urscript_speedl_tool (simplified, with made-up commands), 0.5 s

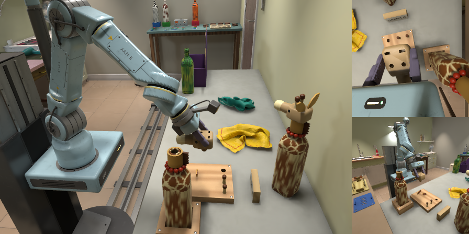R 57 416 596, 57 82 -7, -13 0 -99, 49. Camera 666, -3 49 87, 100 6 0

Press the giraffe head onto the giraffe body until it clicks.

speedl(in_tool([0.038, 0.118, -0.172, 0.00, 0.00, 0.00]), a=5)
rq_move(121)
